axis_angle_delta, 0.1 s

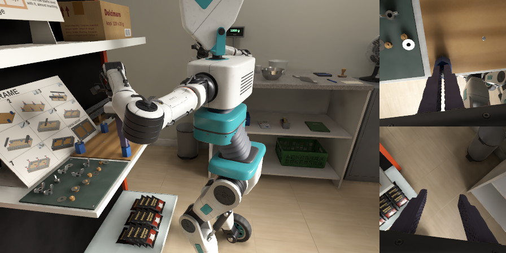R 373 -355 132, 41 -20 -89, -44 -90 0, 58. L 262 391 57, 0 -1 -100, 39 -92 1, 6. Base. Camera -310 896 435, 46 -79 -40, -87 -50 -1

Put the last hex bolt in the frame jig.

right position: 0.0 0.0 0.0
left position: 0.2 0.1 -0.3; rotation: 0.84 -0.49 0.24 0.2; gripper: 0.0
base: 0.0 0.0 0.0
